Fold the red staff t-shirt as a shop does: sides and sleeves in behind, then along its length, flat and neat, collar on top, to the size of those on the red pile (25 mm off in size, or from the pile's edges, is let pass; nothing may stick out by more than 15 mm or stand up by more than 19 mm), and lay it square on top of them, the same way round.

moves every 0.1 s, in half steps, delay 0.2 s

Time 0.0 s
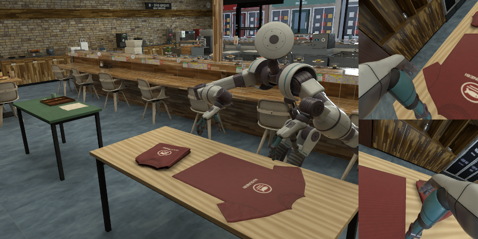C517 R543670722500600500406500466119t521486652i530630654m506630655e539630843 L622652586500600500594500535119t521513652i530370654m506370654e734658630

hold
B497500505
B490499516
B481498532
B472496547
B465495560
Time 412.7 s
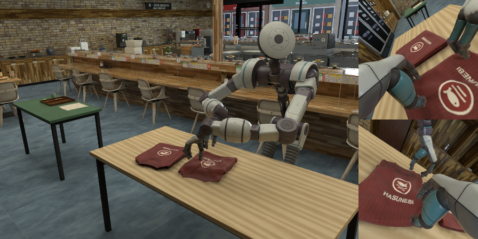C517 R544701740492599491431488429043t522527653i530591654m506590654e551651880 L514702695505600497583494445056t522479653i529404655m506403654e640646649

R485500521497480502500i500498500m500499500 L470500520496496498500t500495499i500505499m500502499
R486500519497484502500t500511498i500493499m500496499 L472500519t501481497i500513498m500505499
R488500515497486502500t500501500i500499500m500499500 L474500515497498499500t500501500i500501500m500500501
R490500514497488502500t500504500i500497500m500498500 L479500511499496498500t499505501i500496501m500501501
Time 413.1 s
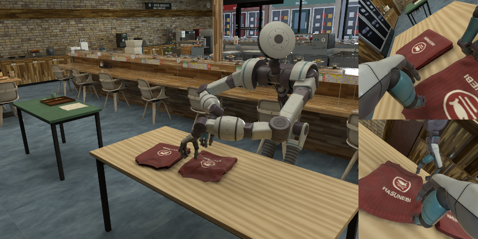C517 R541702744491599488440485421038t522529653i530587654m506587654e548636887 L508702699508600496584491447045t522474653i529410654m506407654e633645654

R492500510498490501500t500496501i500502501m500501501 L483498511499498498500
R494500509498492501500 L488500508
R494500506500494500500 L492500505t500501500
Rm500501500 L495500503500498500500
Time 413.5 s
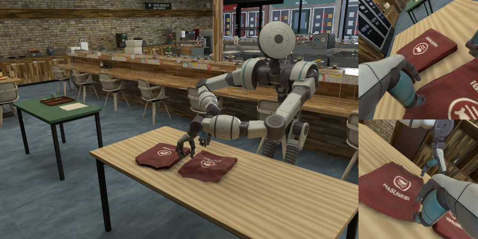C517 R539701747491599486448483417033t522532653i529585655m506585654e547627890 L504702702509599495585490448045t521474653i529409655m506409655e628644657

hold
hold
hold
R502500499 L502500499
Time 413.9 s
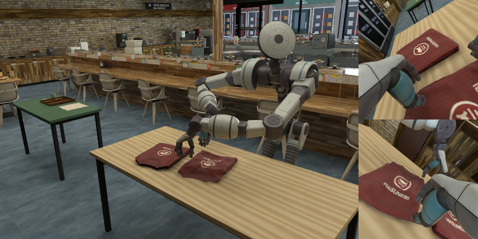C517 R538701747491599485449483416036t522530653i529586655m506586655e546626890 L503702702509599495585490449046t521475653i529409655m506409655e628644658

R503502498 L502500496 B500499499
R504502495 L506500494
R505500492500498500500 L507500493 B501498497
R507498488 L511500488500498500500 B501496496
R510500486 L512500485e513494484 B501495495
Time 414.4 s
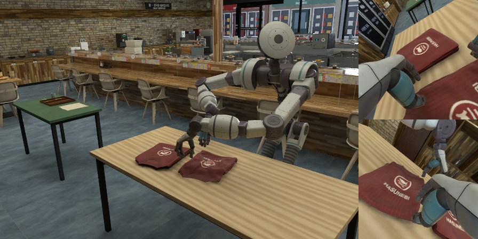C517 R539702747491599486449483416036t522530653i529586655m506586655e546628890 L504702702509599495585490449046t521475653i529409655m506409655e628644657

R512500485497498499500 L514500481 B501495495
R512500482 L516498477500498500500 B502494494
R516500480500496500500 L521500477500496500500 B502493494
R518502476 L523502473 B502493493
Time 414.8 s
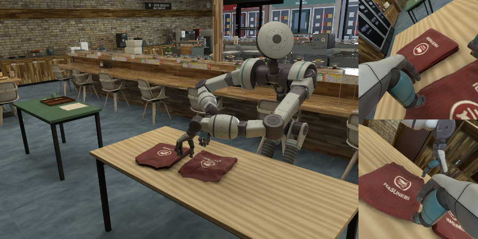C517 R538701747491598484449482416036t522530653i529586655m506586655e547633892 L503701702509599495585490448046t521475653i529409655m506409655e627643656

R519500474500496500500 L524502470500496500500 B502492492
R520500472500496500500 L527500468500496500500 B502491490
R522500471500496500500 L529500464499496498500 B503490490
R525500469500496500500 L530500466499496498500 B503489489
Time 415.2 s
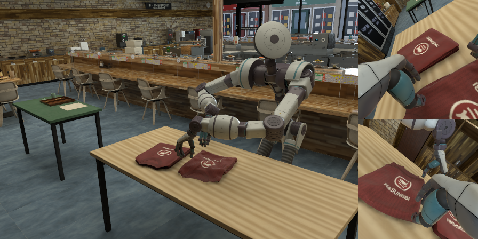C517 R539701747491598485449483416036t522530653i529586655m506586655e547641893 L504702702508600495585490449046t521475653i529409655m506409655e627644654

R526500466500496500500 L531500460502496499500 B503489489
R528500465500496500500 L535500458502496499500e541496468 B503488488
R530500461500494500500 L538500456500494500500e542494465 B503488487
R531500460500494500500 L540500455500494500500 B503487486
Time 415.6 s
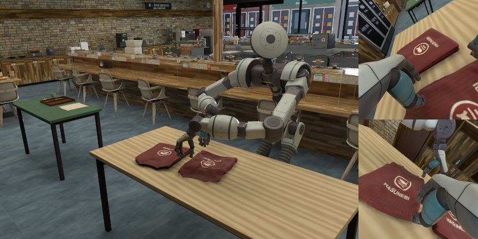C517 R538702747491598485449483416036t522530653i529586655m506586655e547651893 L503702702509599495585490449046t521475653i529409655m506409655e627645652

R531500460500494500500 L540502452500494500500 B503486486
R532498458500494500500 L541500449500494500500 B504486486
R534500457500494500500 L542500451501494497500 B504486486
R534500454500494500500e499544451 L544500447501494497500 B504485485
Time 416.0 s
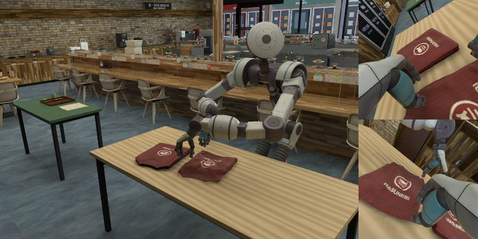C517 R539701747491598485449483416036t522530653i529586655m506586655e547662893 L503701702508600495585490449046t521475653i529409655m506409655e626645650

R536500453500494500500e499542448 L545500444500494500500 B504484484
R536500453500494500500e501542447 L548500445500494500500 B504484484
R538500452500494500500 L548500445500494500500 B504484483
R539500450500494500500 L549502444500494500500 B504483483
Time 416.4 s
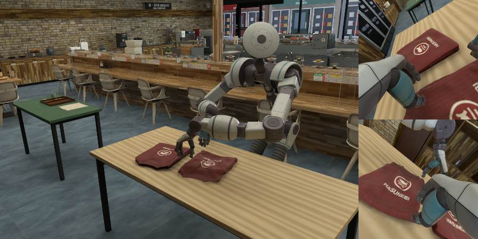C517 R538702747491598485449483416036t522530653i529586655m506586655e546671892 L503701702509599495585490449046t521475653i529409655m506409655e626644649

R539500450500492500500 L550502441499494498500e557490467 B504483483
R537500450500492500500 L549500440501492497500e557486467 B504483483
R539500450500494500500 L550498441502492499500e561488470 B504483483
R540500448500494500500 L552500440500494500500e564490473 B504483483
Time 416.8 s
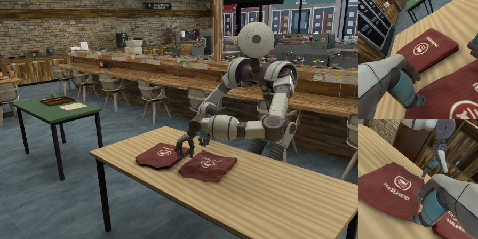C517 R538702747491599485449483415036t522530653i529586655m506586655e546680890 L503702702509599494585489449046t521475653i529409655m506409655e625642649

R541500449500492500500 L552500440500494500500e564488473 B504483482
R541500449500492500500 L552502440500492500500 B505483482
R541500449500494500500 L550502441500492500500 B505483482
R537500447500494500500 L549500440499494498500 B504483483
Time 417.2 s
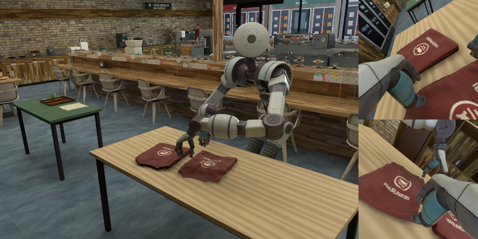C517 R538702748491599485449483416036t522530653i529586655m506586655e546687888 L503702702508600495585490449046t521475653i529409655m506409655e625640649

R538500449500492500500 L552500440501494497500 B504483483
R541498449498492501500e500520445 L553498442502494499500 B504483483
R539498450498494501500e500518445 L549498444500494500500 B504483483
R538500452500494500500 L547500443500492500500 B504483483
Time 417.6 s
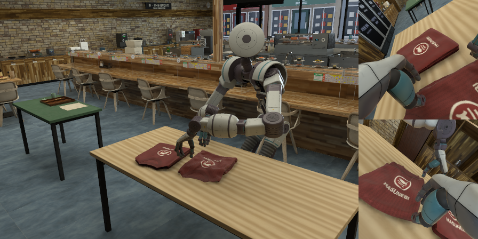C517 R538701747491598485449482416036t522530653i529586655m506586655e546693886 L503702702509599495585490448046t521475653i529409655m506409655e626637651

R538500452500494500500 L547500443500492500500e559476481 B504484483
R538500452499494498500 L548502445500494500500e557474482 B504484484
R536500453500492500500 L545500444500494500500 B504485484
R535500455500492500500 L544500447501494497500 B504485485
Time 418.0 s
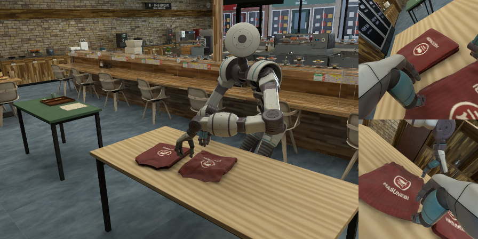C517 R538702748491598485449483416036t522530653i529586655m506586655e546696884 L503702703508599494585490449046t521475653i529409655m506409655e626633653

R534500457500494500500 L542500451502494499500 B504485485
R533500459500496500500 L542500451500494500500 B504486486
R531498460500494500500 L540500452500494500500 B503486486
R531500460500494500500 L539498453500494500500 B503487487
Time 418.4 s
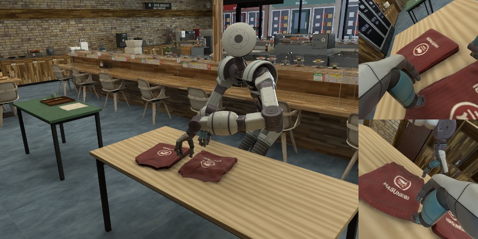C517 R538702748491599485449483416036t522530653i529586655m506586655e546699883 L503702703509599495585490449046t521475653i529409655m506409655e626629656

R528502463500496500500e502506463 L537500457 B503488487
R525500465500496500500e500504467 L535500458500496500500 B503488488
R524498468500494500500e501504468 L533502459499494498500 B503489488
R525498469e504506469 L531500463 B503489489
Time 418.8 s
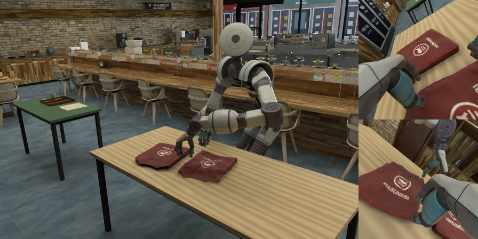C517 R538702748491599486449483416036t522530653i529586655m506586655e546700883 L503702703508600495585490448046t521475653i529409655m506409655e626624659

R524500470500496500500 L529500467500496500500 B503490490
R522500471 L527500468 B502491491
R520500475500496500500 L524500470500496500500 B502492492
R518500476 L522500471 B502492492
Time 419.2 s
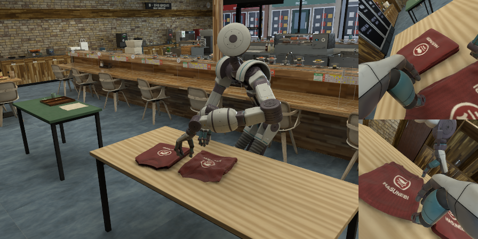C517 R538702748491599486449483416036t522530653i529586655m506586655e546701882 L503702703509599494585490448046t521475653i529409655m506409655e625621661

R515500479498498501500 L519500478502498499500 B502493493
R512500482499498498500 L516500480502498499500 B502494494
R512500485499498498500 L514500481500498500500 B501495495
R510500486500498500500 L513500484500498500500 B501496496
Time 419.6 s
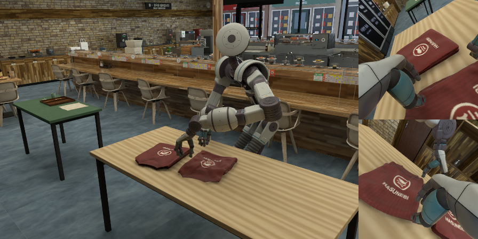C517 R538702748491599485449483416036t522530653i529586655m506586655e546702882 L502702703509599495585490448046t521475653i529409655m506409655e625618663

R508500490 L511500488500498500500 B501497496
R506500494500498500500 L506500491 B501498497
R502500496 L503500493
R501500497 L502500496 B500499500
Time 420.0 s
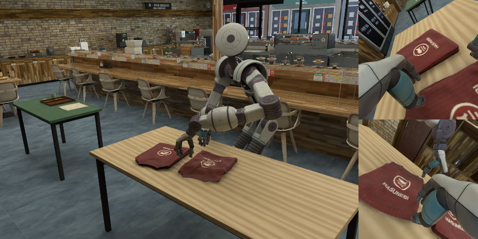C517 R538701748491599485449483416036t522530653i529586655m506586655e547702882 L502702703509599495585490448046t521475653i529409655m506409655e624616664

hold
hold
hold
hold
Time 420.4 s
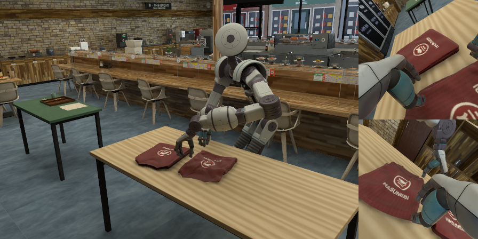C517 R538701748492599485449483416036t522530653i529586655m506586655e547702882 L503701703509599495585490448046t521475653i529409655m506409655e625616664

R500504500 L500504500
R502508499498500501500 L500508500499500498500
R502512499497500502500 L500512500498500497500
R503514501497500502500 L500514500497500495500
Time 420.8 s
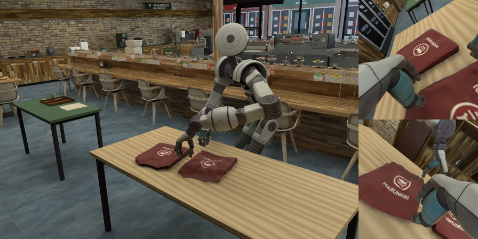C517 R538702748491598485449482416036t522530653i529586655m506586655e547702883 L503702703509599495585489448046t521475653i529409655m506409655e624616664

R503518501495500503500 L502518499497500495500
R502522499495500503500 L502522499497500495500
R503524501495500503500 L500524500496500493500
R504524499495500503500 L498524501496500493500
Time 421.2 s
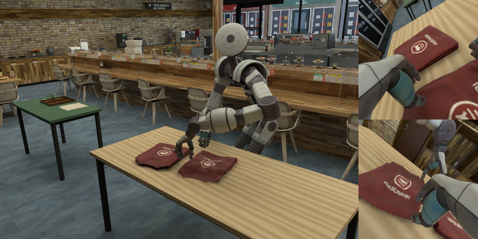C517 R538706748489598482449479416036t522530653i529586655m506586655e549703886 L503706703513599492584485449046t521475653i529409655m506409655e622619665

R503524501495500503500 L498524501496500493500
R500524500495500503500 L500524500497500495500
R500524500 L501524502
R500524500 L503524501
